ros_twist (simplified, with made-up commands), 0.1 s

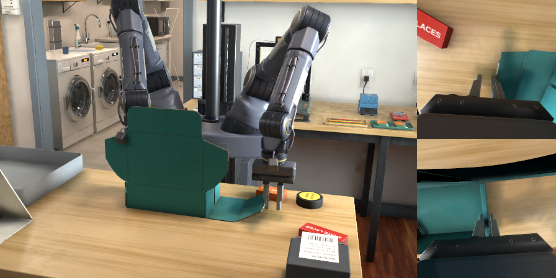R 459 -97 64, -1 -1 -100, -1 -100 1, 8. L 469 302 34, 0 2 -100, -1 -100 -2, 21. Base. Camera 1635 426 549, -93 -25 -28, -26 97 1

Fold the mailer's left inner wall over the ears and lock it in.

right_twist: {linear: {x: 0.000, y: 0.000, z: 0.000}, angular: {x: 0.00, y: 0.00, z: 0.00}}
right_gripper: {position: 0.000}
left_twist: {linear: {x: -0.003, y: -0.019, z: 0.074}, angular: {x: 0.04, y: 0.00, z: 0.00}}
left_gripper: {position: 0.050}
cmd_vel: {linear: {x: 0.000, y: 0.000}, angular: {z: 0.00}}
